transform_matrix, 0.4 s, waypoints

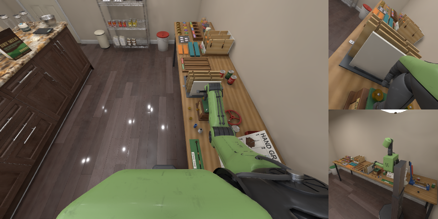R 650 -314 141, -3 -11 -99, 97 -24 0, 23, tips 15 20 125, 15 73 126, 7 43 74, -10 40 66. Base. Head 0 58. Camera 119 0 803, 53 0 -85, 0 -100 0
matrix: 0.236 0.971 -0.028 0.650 0.966 -0.237 -0.107 -0.314 -0.110 -0.002 -0.994 0.141; gripper: 0.023; thumb: 0.015 0.020 0.125; index: 0.015 0.073 0.126; middle: 0.007 0.043 0.074; ring: -0.010 0.040 0.066
base: 0.000 0.000 0.000
head: 0.000 1.011

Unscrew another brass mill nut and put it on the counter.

matrix: 0.520 0.853 0.053 0.650 0.848 -0.523 0.088 -0.315 0.102 -0.001 -0.995 0.130; middle: 0.007 0.043 0.075
